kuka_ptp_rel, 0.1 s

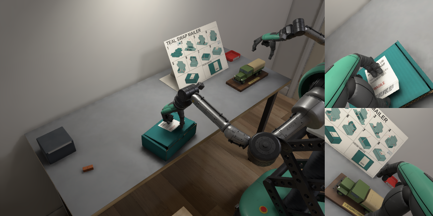R joints 56 45 -44 129 37 -93 53, 483 -123 220, 14 1 -99, 99 9 14, 81, tips 15 -1 125, 23 95 126, 6 95 126, -10 40 66, -21 39 60. L joints 9 65 7 94 61 -75 10, 468 505 101, -19 -3 -98, -97 -15 19, 52, tips 15 -15 125, 24 -82 125, 7 -81 125, -10 -40 64, -21 -39 58. Torso joints 260. Base. Camera -142 1095 919, 58 -49 -65, -64 -77 0

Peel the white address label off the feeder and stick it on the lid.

R: PTP_REL {A1 0.00, A2 -0.03, A3 -0.02, A4 -0.14, A5 0.01, A6 0.08, A7 -0.06}
L: PTP_REL {A1 -0.75, A2 -0.36, A3 0.14, A4 0.09, A5 -0.35, A6 0.54, A7 0.00}
L: GRIP(61.5)
L: SET_thumb({thumb_x 0.0, thumb_y 1.5, thumb_z -0.4})
